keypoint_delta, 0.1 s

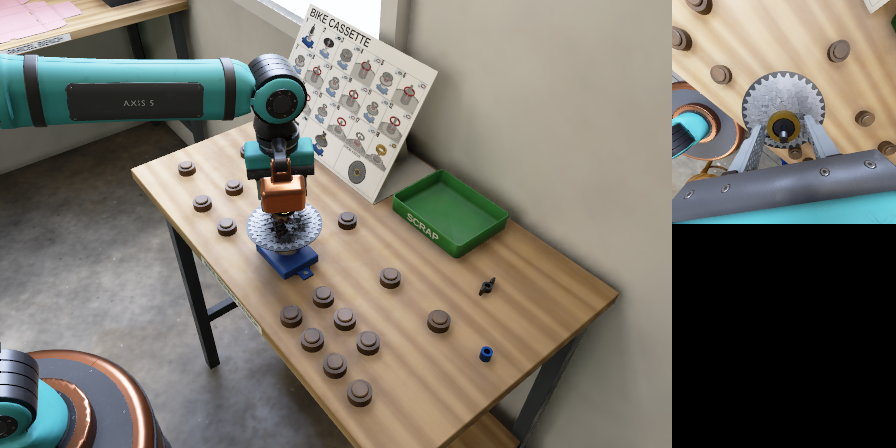R -91 650 745, 0 100 0, 99 0 13, 55. Base. Camera 789, 0 69 73, 100 0 0

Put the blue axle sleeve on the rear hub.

R502491498501501500501501500 B500500500
